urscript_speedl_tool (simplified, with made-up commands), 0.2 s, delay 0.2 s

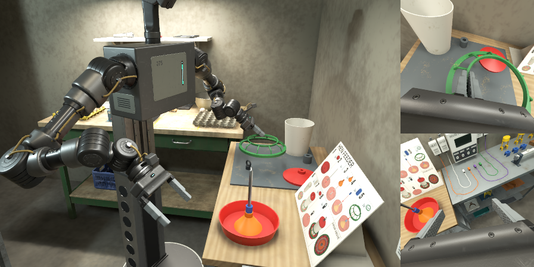R -71 466 652, 71 62 -33, -42 0 -91, 110. L 316 547 1404, 76 63 -17, -21 -1 -98, 5. Base. Camera 713, 0 36 93, 100 1 0

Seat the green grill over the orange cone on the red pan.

right: speedl(in_tool([0.000, 0.000, 0.000, 0.00, 0.00, 0.00]), a=5)
right: rq_move(0)
left: speedl(in_tool([0.123, 0.229, 0.038, -0.39, -0.01, 0.31]), a=5)
left: rq_move(255)
set_base([0.000, 0.000, 0.00])
